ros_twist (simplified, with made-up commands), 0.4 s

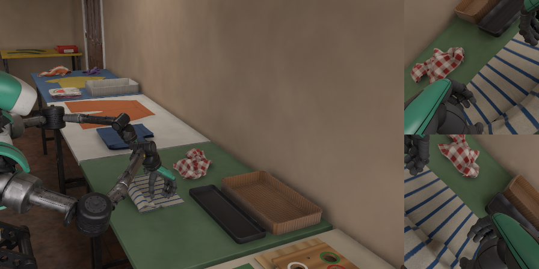R 614 -115 42, -17 1 -99, 96 22 -16, 36, tips 15 21 124, 21 72 125, 4 72 126, -13 73 122, -28 75 109. L 617 95 50, -18 0 -98, -96 20 17, 36, tips 15 -21 124, 21 -72 125, 4 -72 125, -13 -72 122, -28 -75 109. Base. Camera 104 -1391 768, 45 83 -33, 88 -47 3

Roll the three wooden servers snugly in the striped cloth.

right_twist: {linear: {x: 0.143, y: 0.014, z: 0.027}, angular: {x: -0.02, y: -0.28, z: -0.11}}
right_gripper: {position: 0.037}
right_thumb: {thumb_x: 0.000, thumb_y: 0.000, thumb_z: 0.000}
right_index: {index_x: 0.000, index_y: 0.000, index_z: 0.000}
right_middle: {middle_x: 0.000, middle_y: 0.000, middle_z: 0.000}
right_ring: {ring_x: 0.000, ring_y: 0.000, ring_z: 0.000}
right_little: {little_x: 0.000, little_y: 0.000, little_z: 0.000}
left_twist: {linear: {x: 0.136, y: 0.019, z: 0.005}, angular: {x: 0.01, y: -0.31, z: 0.14}}
left_gripper: {position: 0.036}
left_thumb: {thumb_x: 0.000, thumb_y: 0.000, thumb_z: 0.000}
left_index: {index_x: 0.000, index_y: 0.000, index_z: 0.000}
left_middle: {middle_x: 0.000, middle_y: 0.000, middle_z: 0.000}
left_ring: {ring_x: 0.000, ring_y: 0.000, ring_z: 0.000}
left_little: {little_x: 0.000, little_y: 0.000, little_z: 0.000}
cmd_vel: {linear: {x: 0.000, y: 0.000}, angular: {z: 0.000}}
